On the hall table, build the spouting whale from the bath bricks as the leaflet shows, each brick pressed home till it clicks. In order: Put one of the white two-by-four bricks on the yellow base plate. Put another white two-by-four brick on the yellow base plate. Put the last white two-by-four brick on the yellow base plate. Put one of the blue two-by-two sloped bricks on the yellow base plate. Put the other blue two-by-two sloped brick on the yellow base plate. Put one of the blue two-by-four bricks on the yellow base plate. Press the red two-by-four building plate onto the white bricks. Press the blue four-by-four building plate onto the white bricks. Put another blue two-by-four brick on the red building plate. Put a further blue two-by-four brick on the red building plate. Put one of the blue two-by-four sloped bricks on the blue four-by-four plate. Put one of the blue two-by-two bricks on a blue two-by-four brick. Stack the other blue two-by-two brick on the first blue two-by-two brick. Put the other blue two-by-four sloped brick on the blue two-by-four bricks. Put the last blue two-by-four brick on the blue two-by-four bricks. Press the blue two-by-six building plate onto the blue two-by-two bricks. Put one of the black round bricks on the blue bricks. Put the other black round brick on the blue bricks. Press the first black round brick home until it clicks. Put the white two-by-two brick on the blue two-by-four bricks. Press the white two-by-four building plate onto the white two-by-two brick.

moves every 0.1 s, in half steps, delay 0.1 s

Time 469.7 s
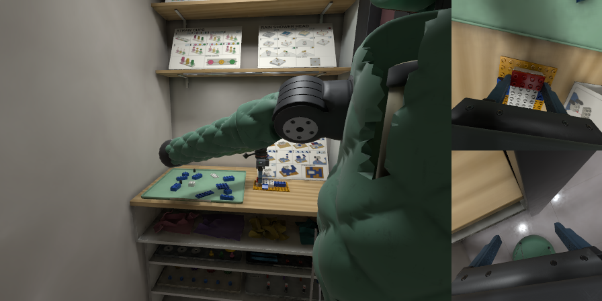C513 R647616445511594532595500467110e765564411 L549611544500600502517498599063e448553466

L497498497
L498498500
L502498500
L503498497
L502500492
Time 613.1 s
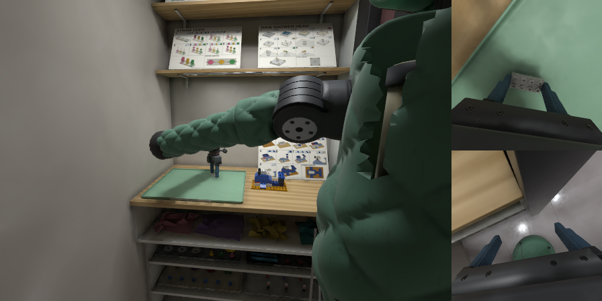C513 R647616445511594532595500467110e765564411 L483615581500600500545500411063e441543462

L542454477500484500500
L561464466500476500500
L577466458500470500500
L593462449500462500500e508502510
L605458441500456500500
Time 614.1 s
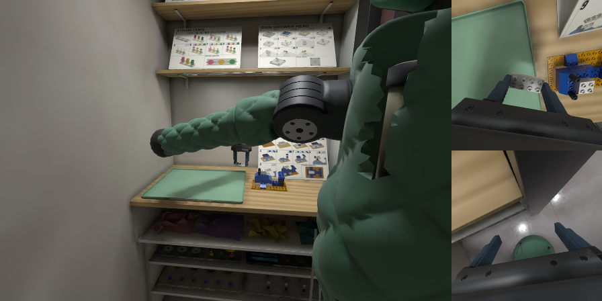C513 R647616445511594532595500467110e765564411 L526593559500600501587501451063e442542464

L591492451498464500500
L575496459500472500500
L561496466500480498500
L547498472500486498500
L533498479500492500500
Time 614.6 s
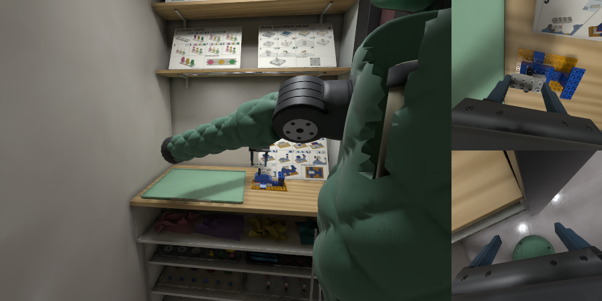C513 R647616445511594532595500468110e765564411 L548591548500600500598500479063e450550470

L519502488500496500500
L512506492
hold
L503498497500500500500
L500496498
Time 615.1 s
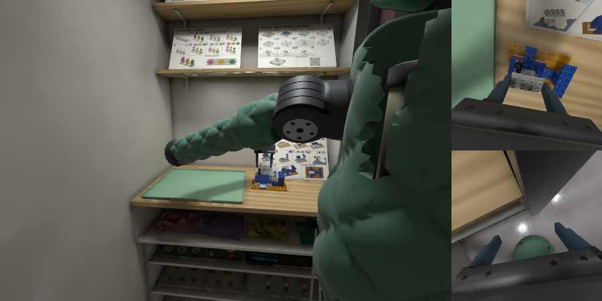C513 R647616445511594532595500467110e765564411 L553592545500600500599500483063e452553471

hold
hold
L500504498498500498500
L500512498497498497500
L503512497
L503508495
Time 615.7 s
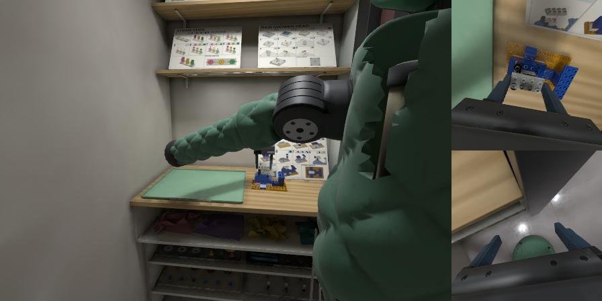C513 R647616445511594532595500467110e765564411 L553594546501600498599498484063e452554471

hold
L497498495
L498498498
L502498500
L502496498
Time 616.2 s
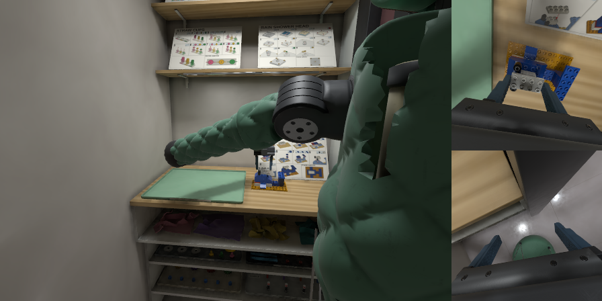C513 R647616445511594532595500467110e765564411 L553595545501600498599498484063e452554470

L501498494
L500506492
L499514494
L501516496
hold
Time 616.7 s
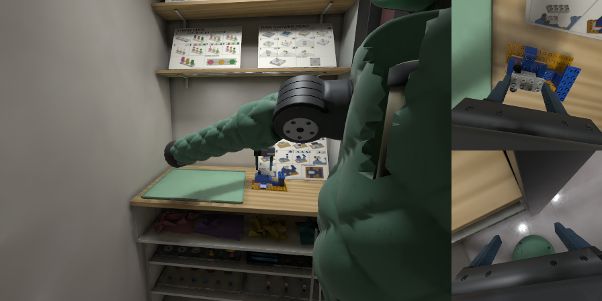C513 R647616445511594532595500467110e765564411 L553596545501600499599498484063e452554470

L500506498
L500498500
hold
hold
hold
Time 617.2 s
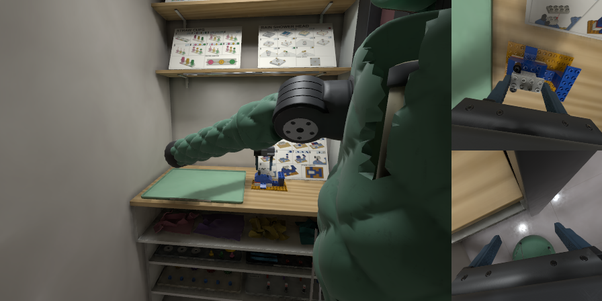C513 R647616445511594532595500468110e765564411 L553596545501600499599498484063e452554470

L501496496
hold
hold
hold
L501496496500500500520
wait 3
L502494498
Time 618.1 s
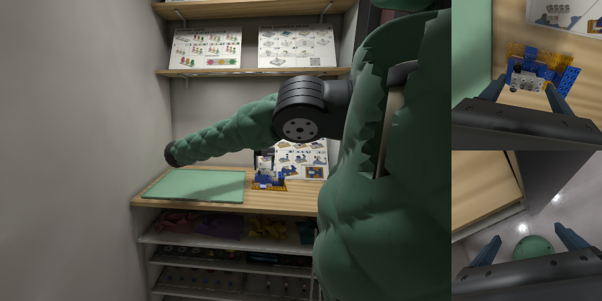C513 R647616445511594532595500467110e765564411 L553596545501600499599498484081e452554470

L502476498
L500452498
L498428483
L496416462
L492410437
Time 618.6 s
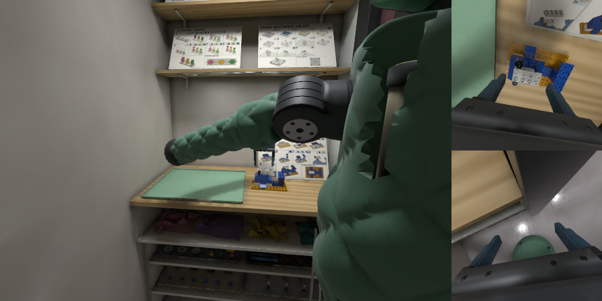C513 R647616445511594532595500468110e765564411 L553588544501600499599498484083e452552471

L490412418
L488424415
L490442426
L494460445
L498476465
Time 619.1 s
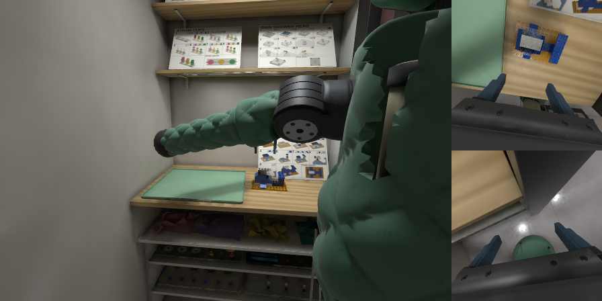C513 R647616445511594532595500467110e765564411 L551567525501600499599499484083e443541466

L498486481
hold
L501496494
hold
hold
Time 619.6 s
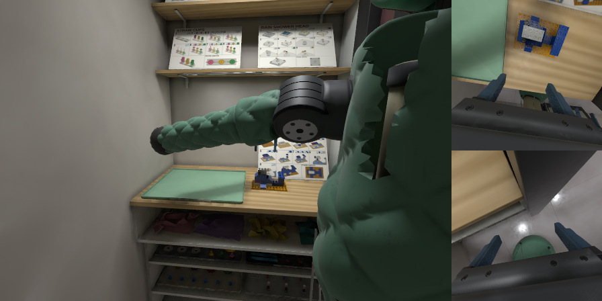C513 R647616445511594532595500467110e765564411 L550564521501600499599498484083e441539464

hold
hold
L502498498
hold
hold
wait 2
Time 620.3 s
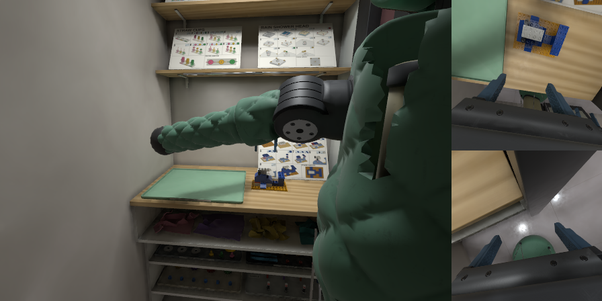C513 R647616445511594532595500468110e765564411 L550564521501600498599498484083e441539464

hold
hold
hold
hold
hold
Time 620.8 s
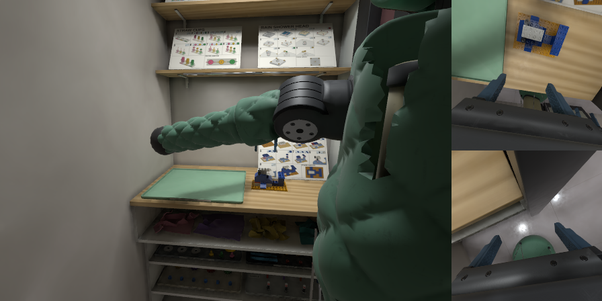C513 R647616445511594532595500468110e765564411 L550564521501600498599498484083e441539464

done
